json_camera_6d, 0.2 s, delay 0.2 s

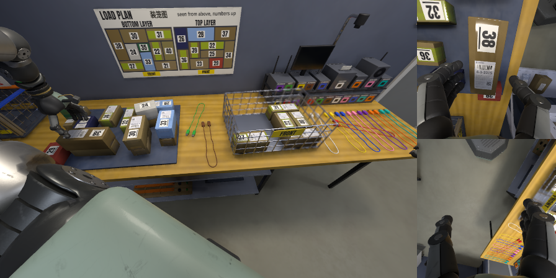R 454 60 241, 0 66 75, -54 -63 55, 126, tips 0 -75 145, 23 74 147, 0 74 147, -23 74 147. L -559 -56 614, 0 66 75, 7 75 -65, 86, tips 0 52 145, 23 -51 147, 0 -51 147, -23 -51 147. Base. Head 29 49. Camera 615, 0 -66 -75
{"right": {"position": [0.454, 0.060, 0.241], "rotation": [-0.842, 0.403, -0.359, -0.540, -0.634, 0.555], "gripper": 0.126, "thumb": [0.000, -0.075, 0.145], "index": [0.023, 0.074, 0.147], "middle": [0.000, 0.074, 0.147], "ring": [-0.023, 0.074, 0.147]}, "left": {"position": [-0.559, -0.056, 0.614], "rotation": [0.998, -0.049, 0.044, 0.066, 0.753, -0.655], "gripper": 0.086, "thumb": [0.000, 0.052, 0.145], "index": [0.023, -0.051, 0.147], "middle": [0.000, -0.051, 0.147], "ring": [-0.023, -0.051, 0.147]}, "base": [0.000, 0.000, 0.000], "head": [0.500, 0.849]}

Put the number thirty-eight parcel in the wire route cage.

{"right": {"position": [0.453, 0.059, 0.241], "rotation": [-0.842, 0.402, -0.360, -0.540, -0.633, 0.555], "gripper": 0.126, "thumb": [0.000, -0.075, 0.145], "index": [0.023, 0.074, 0.147], "middle": [0.000, 0.074, 0.147], "ring": [-0.023, 0.074, 0.147]}, "left": {"position": [-0.554, -0.026, 0.657], "rotation": [0.998, -0.041, 0.036, 0.055, 0.754, -0.654], "gripper": 0.087, "thumb": [0.000, 0.053, 0.145], "index": [0.023, -0.051, 0.147], "middle": [0.000, -0.051, 0.147], "ring": [-0.023, -0.051, 0.147]}, "base": [0.000, 0.000, 0.000], "head": [0.499, 0.849]}
